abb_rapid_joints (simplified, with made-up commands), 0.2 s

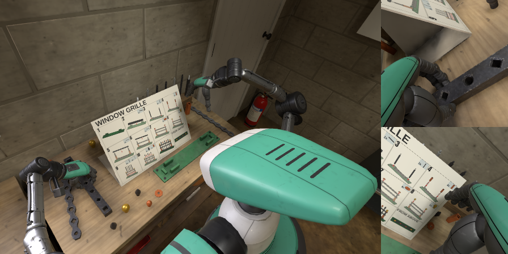R joints 138 67 -87 118 90 -91 51, 479 -226 296, 0 0 -100, 100 0 0, 96, tips 15 -12 123, 21 106 124, 4 106 125, -13 107 122, -28 104 102. L joints 97 49 -87 67 123 -77 -77, 595 252 22, -1 1 -100, -2 100 1, 23, tips 15 -30 124, 23 -69 125, 7 -69 125, -10 -42 56, -19 -35 59. Torso joints 157. Base. Camera 98 322 815, 41 -57 -71, -71 -69 15
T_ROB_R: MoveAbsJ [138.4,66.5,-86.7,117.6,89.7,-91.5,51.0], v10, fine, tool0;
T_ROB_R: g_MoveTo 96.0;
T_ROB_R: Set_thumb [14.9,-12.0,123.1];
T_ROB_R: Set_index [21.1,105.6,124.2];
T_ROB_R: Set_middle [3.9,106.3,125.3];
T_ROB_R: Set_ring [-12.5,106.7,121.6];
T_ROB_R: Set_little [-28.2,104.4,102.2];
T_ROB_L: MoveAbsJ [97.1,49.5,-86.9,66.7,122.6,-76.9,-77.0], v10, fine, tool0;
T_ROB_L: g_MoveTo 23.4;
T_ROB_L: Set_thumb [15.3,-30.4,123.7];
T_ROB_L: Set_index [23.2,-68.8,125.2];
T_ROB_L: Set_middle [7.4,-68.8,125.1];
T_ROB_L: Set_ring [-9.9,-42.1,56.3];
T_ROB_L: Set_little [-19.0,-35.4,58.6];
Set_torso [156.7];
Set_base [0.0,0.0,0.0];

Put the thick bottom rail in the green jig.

T_ROB_R: MoveAbsJ [138.6,66.9,-86.5,117.9,89.8,-91.6,51.0], v10, fine, tool0;
T_ROB_L: MoveAbsJ [98.5,50.2,-86.2,68.0,122.3,-78.2,-75.5], v60, fine, tool0;
T_ROB_L: g_MoveTo 8.8;
T_ROB_L: Set_thumb [20.4,-69.9,103.7];
T_ROB_L: Set_index [20.6,-45.7,117.2];
T_ROB_L: Set_middle [5.6,-46.8,115.1];
T_ROB_L: Set_ring [-10.4,-41.5,56.6];
T_ROB_L: Set_little [-18.3,-35.9,58.4];
Set_base [0.1,0.0,0.0];
